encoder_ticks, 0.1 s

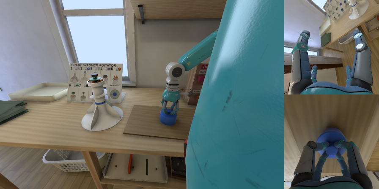R joints -4 95 -37 119 -108 52 141, 237 -503 70, 0 -1 -100, 33 95 -1, 22, tips 0 -18 121, 18 0 121, 0 18 121, -18 0 121. L joints -1 100 22 143 -94 37 -69, 382 254 457, 70 -53 -48, -66 -74 -15, 126, tips 0 73 123, 73 0 123, 0 -73 123, -73 0 123. Torso joints 543. Base. Head -57 26. Camera 126 -77 369, 50 -75 -43, -83 -55 0
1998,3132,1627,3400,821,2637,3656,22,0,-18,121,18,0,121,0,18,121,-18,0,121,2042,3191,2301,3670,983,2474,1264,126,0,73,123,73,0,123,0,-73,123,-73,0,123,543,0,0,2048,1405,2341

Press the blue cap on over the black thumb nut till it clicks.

1996,3149,1633,3410,834,2635,3656,7,0,1,110,-10,0,104,0,-9,104,10,0,104,2042,3190,2301,3670,983,2475,1263,126,0,73,123,73,0,123,0,-73,123,-73,0,123,543,0,0,2048,1405,2341
